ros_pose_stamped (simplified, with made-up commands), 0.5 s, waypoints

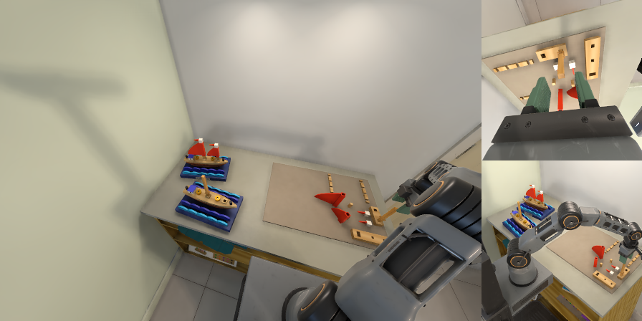R 503 -339 975, -1 1 -100, -100 3 1, 44. Base. Camera 18 188 1556, 67 19 -71, 27 -96 0
pose: {position: {x: 0.5026, y: -0.3389, z: 0.9755}, orientation: {x: -0.695, y: 0.719, z: 0.005, w: 0.001}}
gripper: {position: 0.0441}
base: {forward: 0.0000, left: 0.0000, turn_left: 0.000}

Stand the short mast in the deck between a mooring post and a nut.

pose: {position: {x: 0.5034, y: -0.3408, z: 0.9029}, orientation: {x: -0.698, y: 0.716, z: 0.001, w: -0.001}}
